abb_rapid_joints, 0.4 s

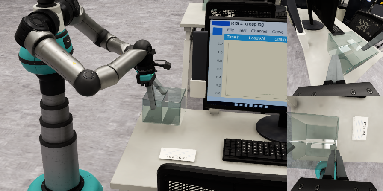R joints 59 30 -64 102 -124 99 64, 437 -83 126, 17 -2 -99, -5 -100 1, 4. L joints 19 48 -44 118 -150 37 39, 451 69 117, 67 -53 -51, -45 -85 28, 0. Torso joints 233. Camera 728 -1702 927, -18 89 -42, 98 19 -2
T_ROB_R: MoveAbsJ [59.3,30.0,-64.4,101.8,-123.9,99.4,63.7], vmax, fine, tool0;
T_ROB_R: g_MoveTo 3.6;
T_ROB_L: MoveAbsJ [18.7,47.8,-43.9,118.3,-149.6,37.0,38.7], vmax, fine, tool0;
T_ROB_L: g_MoveTo 0.0;
Set_torso [233.4];

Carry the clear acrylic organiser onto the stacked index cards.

T_ROB_R: MoveAbsJ [59.8,30.5,-63.8,101.7,-123.3,99.2,63.1], vmax, fine, tool0;
T_ROB_R: g_MoveTo 0.0;
T_ROB_L: MoveAbsJ [19.7,46.5,-44.2,118.4,-149.4,37.7,38.5], vmax, fine, tool0;
